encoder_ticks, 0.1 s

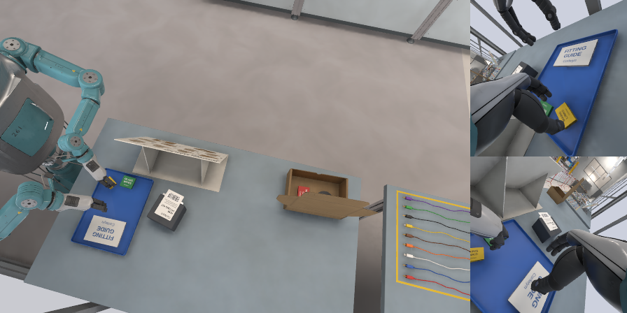R joints 62 47 -40 111 52 -88 34, 541 -245 1017, 0 0 -100, 98 18 0, 70, tips 15 5 124, 21 90 126, 4 90 125. L joints 82 3 -87 89 43 -72 61, 493 -111 928, 0 0 -100, -87 49 0, 57, tips 15 -11 125, 21 -83 126, 4 -83 125. Torso joints 301. Base. Camera 1099 -339 2056, -7 39 -92, 97 24 3
2753,2586,1592,3311,2636,1051,2433,70,15,5,124,21,90,126,4,90,125,2982,2083,1061,3062,2535,1226,2737,57,15,-11,125,21,-83,126,4,-83,125,301,0,0,2048

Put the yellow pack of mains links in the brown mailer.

2753,2586,1592,3310,2636,1051,2433,69,15,4,124,21,89,126,4,90,125,2967,2082,1052,3054,2520,1240,2738,58,15,-10,125,21,-83,125,4,-84,125,301,0,0,2048
